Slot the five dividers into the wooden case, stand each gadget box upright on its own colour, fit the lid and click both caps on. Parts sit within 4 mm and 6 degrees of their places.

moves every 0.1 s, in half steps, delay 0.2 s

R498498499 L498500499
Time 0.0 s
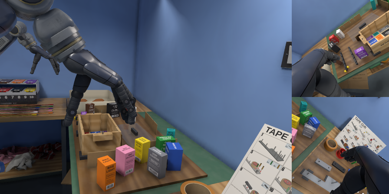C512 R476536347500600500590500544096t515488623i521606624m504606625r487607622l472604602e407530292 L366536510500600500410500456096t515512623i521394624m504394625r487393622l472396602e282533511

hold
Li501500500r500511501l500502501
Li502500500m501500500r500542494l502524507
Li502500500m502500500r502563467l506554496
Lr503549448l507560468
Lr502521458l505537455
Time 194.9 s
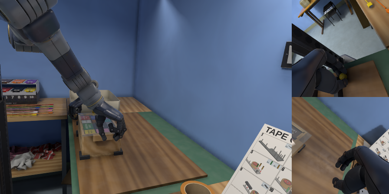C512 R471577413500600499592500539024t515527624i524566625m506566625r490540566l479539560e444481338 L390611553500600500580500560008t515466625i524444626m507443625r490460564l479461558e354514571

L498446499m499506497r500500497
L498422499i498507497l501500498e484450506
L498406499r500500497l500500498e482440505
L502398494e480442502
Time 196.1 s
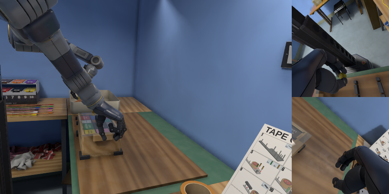C512 R471577413500600499592500539024t515527624i524566625m506566625r490540566l479539560e444481338 L405573529500600500572500569006t515466624i524444625m506443625r490458557l478458551e361498575

L552500410498486499500e582526497
L551500412500488500500e585530492
L553500413500488500500e590526486
L553500413498488499500e589522478
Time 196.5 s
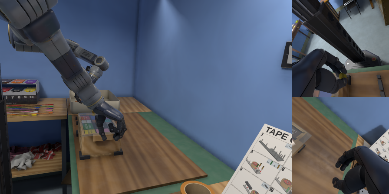C512 R471577413500600499592500539024t515527624i524566625m506566625r490540566l479539560e444481338 L416573511499600500566500575007t515466625i524444625m506443625r490458556l478458551e379504575

L551500412498488499500e585522474
L553500413499488497500e585520466
L553500413499488497500e584514461
L553500413498486499500e580512456
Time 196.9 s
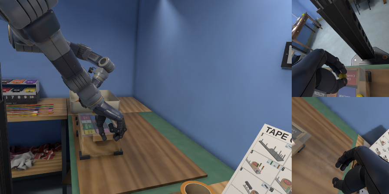C512 R471577413500600499592500539024t515527624i524566625m506566625r490540566l479539560e444481338 L429573489500600500558500581007t515466625i524444625m506443625r490458556l478458551e399508569

L552500414498486499500e575516448
L552498414498488499500e574510443
L550500413498488499500e570508438
L552500414499488497500e565506435
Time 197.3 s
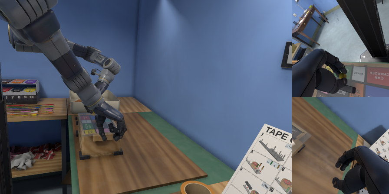C512 R471577413500600499592500539024t515527624i524566625m506566625r490540566l479539560e444481338 L440573472499600500551501586007t515466625i524444625m506443625r490458556l478458551e417511557

L552500414499488497500e560504431
L551502416498488499500e554502430
L546508423498488499500
L534516443499492497500
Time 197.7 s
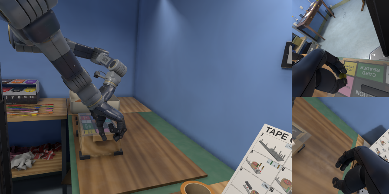C512 R471577413500600499592500539024t515527624i524566625m506566625r490540566l479539560e444481338 L453574450499600499542501591007t515466625i524444625m506443625r490458556l478458551e431511542

L519522467499496497500
L507514485
hold
L498498503500500500500
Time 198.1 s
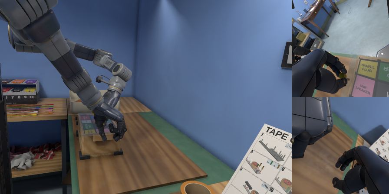C512 R471577413500600499592500539024t515527624i524566625m506566625r490540566l479539560e444481338 L458577443500600500539501592007t515466625i524444625m506443625r490458556l478458551e435514533

hold
hold
hold
hold
hold
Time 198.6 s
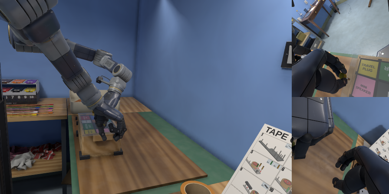C512 R471577413500600499592500539024t515527624i524566625m506566625r490540566l479539560e444481338 L458577443499600500539501592007t515466625i524444625m506443625r490458556l478458551e435514533

L495498504
hold
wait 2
L502512501496498500500
L503524502493498500500
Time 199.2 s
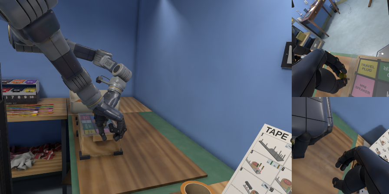C512 R471577413500600499592500539024t515527624i524566625m506566625r490540566l479539560e444481338 L457577444500600500539501592007t515466625i524444625m506443625r490458556l478458551e435514533

L501526503
L499522502
L496512500
L497504501
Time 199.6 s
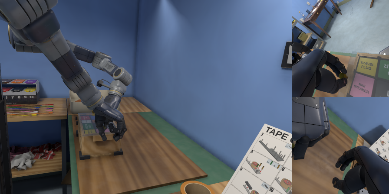C512 R471577413500600499592500539024t515527624i524566625m506566625r490540566l479539560e444481338 L458582444499600496538504592006t515466625i524444625m506443625r490458556l478458551e434519534

hold
hold
L497498501t500491497i499505498m500504498e503494499
L497496501t500497499i500502499m500501499e503492499
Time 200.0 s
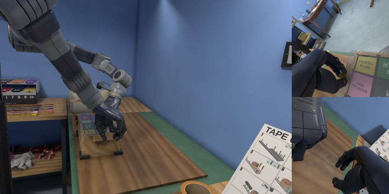C512 R471577413500600499592500539024t515527624i524566625m506566625r490540566l479539560e444481338 L458583444499600496538504592006t515466625i524444625m506443625r490458556l478458551e434519534

Lt500501500i500499500m500499500
L497494501t500502500i500497500m500498500
L497482501t500503500i500496500m500497500
L497470498t500504500i500496500m500496500
